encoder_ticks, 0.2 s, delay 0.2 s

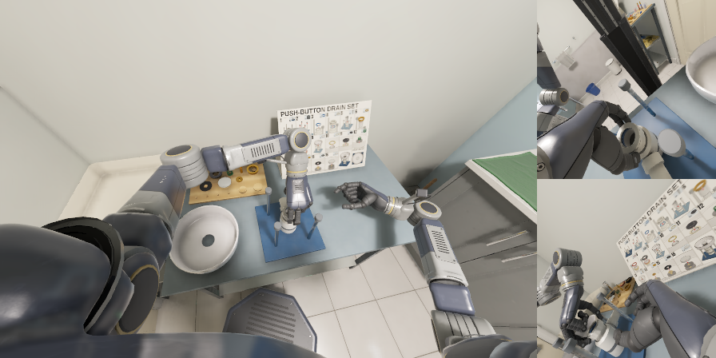R joints 57 38 -63 62 118 -82 -11, 478 -150 150, -42 90 -14, 90 43 0, 28, tips 15 17 124, 15 76 125, 7 44 74, -10 40 66, -22 39 59. L joints 12 71 -83 68 106 -100 -104, 401 10 129, 0 0 -100, 95 31 0, 50, tips 15 -14 124, 24 -79 125, 6 -79 125, -10 -42 57, -22 -42 52. Torso joints 629. Base. Head 13 52. Camera 109 16 664, 60 14 -79, 23 -97 0
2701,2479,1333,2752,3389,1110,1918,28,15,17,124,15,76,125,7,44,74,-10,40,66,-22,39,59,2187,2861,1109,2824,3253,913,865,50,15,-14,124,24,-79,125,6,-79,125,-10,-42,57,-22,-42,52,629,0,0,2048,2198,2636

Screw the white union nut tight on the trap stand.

2702,2479,1333,2753,3389,1110,1919,27,15,17,125,15,76,125,7,44,74,-10,40,66,-22,39,59,2156,2873,1102,2803,3249,879,800,55,15,-11,124,24,-82,125,6,-82,125,-10,-43,57,-22,-42,52,629,0,0,2048,2198,2635
